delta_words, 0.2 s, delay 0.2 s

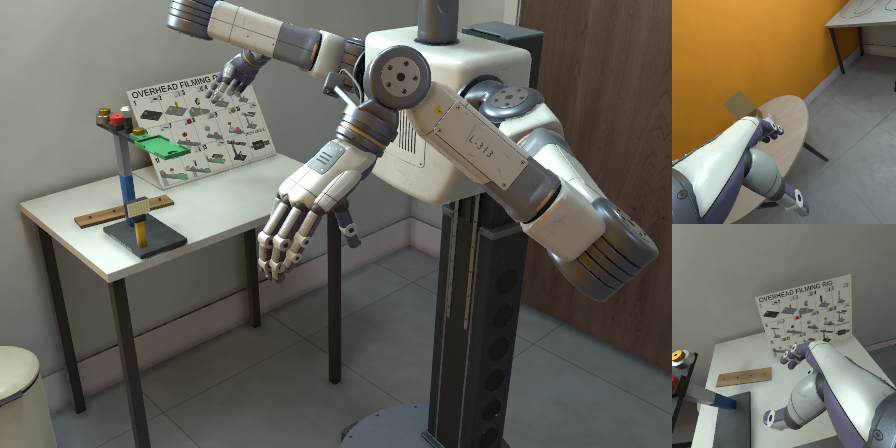R -311 519 1766, -59 74 -30, -24 19 95, 74, tips 15 2 124, 24 91 126, 6 91 125, -10 40 66, -22 39 59. L -30 408 746, 0 100 0, 84 0 54, 96, tips 15 12 123, 21 -106 124, 4 -106 125, -13 -107 122, -28 -104 102. Base. Camera 841, 0 45 90, 100 0 0

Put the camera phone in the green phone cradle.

R right 86 down 55 away 66 tipaway 3 ccw 9 tipright 9t500500500i500500500m500500500r500500500l500500500 L right 0 tipaway 0 B500500500
